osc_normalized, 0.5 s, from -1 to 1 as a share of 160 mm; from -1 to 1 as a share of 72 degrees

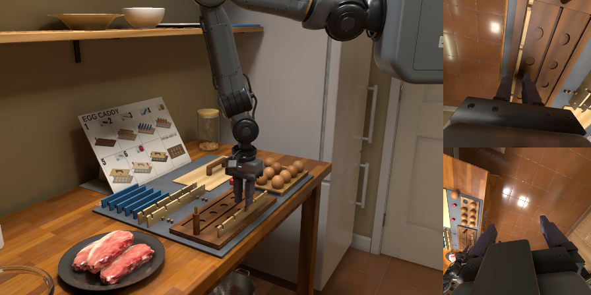R 391 -29 443, 0 0 -100, 0 -100 0, 94. L 7 490 81, 0 0 -100, 49 87 0, 24. Base. Camera -1011 487 559, 95 6 -30, 6 -100 -1

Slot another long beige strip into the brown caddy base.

[0.000, 0.000, 0.000, 0.000, 0.000, 0.000, -1.00, 0.180, 0.530, 0.146, 0.000, 0.000, 0.000, 0.48, 0.000, 0.000, 0.000]
